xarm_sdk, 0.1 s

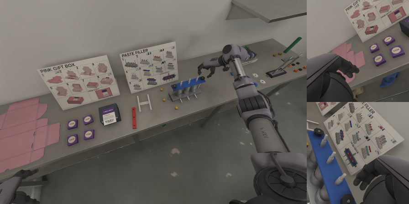R 519 -665 177, 0 0 -100, 93 36 0, 43, tips 15 18 124, 23 76 125, 5 76 125, -11 40 66, -27 38 59. L 443 359 216, 0 0 -100, -100 0 0, 96, tips 15 12 123, 26 -105 124, 5 -106 125, -16 -106 122, -40 -102 103. Base. Head -34 58. Camera 217 -39 776, 44 -30 -85, -56 -83 0
right.set_servo_cartesian([518.9, -664.5, 177.0, -180.0, 0.0, 111.0])
right.set_gripper_position(384)
right.move_thumb(14.8, 17.8, 124.0)
right.move_index(23.1, 75.9, 125.2)
right.move_middle(5.0, 76.5, 125.2)
right.move_ring(-11.3, 40.0, 66.0)
right.move_little(-27.1, 37.9, 59.1)
left.set_servo_cartesian([443.2, 358.5, 216.1, -180.0, 0.0, -90.0])
left.set_gripper_position(850)
left.move_thumb(15.0, 12.0, 123.1)
left.move_index(25.9, -105.4, 124.4)
left.move_middle(5.0, -106.2, 125.3)
left.move_ring(-16.1, -106.3, 121.7)
left.move_little(-39.7, -102.0, 103.2)
base.move(0.0, 0.0, 0.0)
head.move(-33.9, 57.9)

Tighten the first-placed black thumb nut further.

right.set_servo_cartesian([518.3, -664.4, 176.5, -180.0, 0.0, 110.9])
right.set_gripper_position(383)
right.move_thumb(14.9, 17.8, 124.0)
right.move_index(22.9, 75.6, 125.1)
right.move_middle(5.0, 75.7, 125.2)
right.move_ring(-11.5, 40.2, 65.8)
right.move_little(-27.4, 38.0, 58.9)
left.set_servo_cartesian([443.0, 358.6, 216.0, -180.0, 0.0, -90.0])
base.move(-0.1, 0.1, 0.0)
